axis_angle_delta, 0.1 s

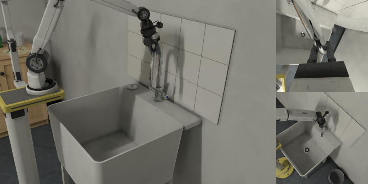R 578 -241 633, 32 -16 -93, 39 -88 28, 23. Camera -212 -1143 1004, 55 71 -43, 80 -60 3

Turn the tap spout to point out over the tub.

position: -1.6 2.7 0.1; rotation: 0.37 -0.16 -0.91 9.3; gripper: 1.8
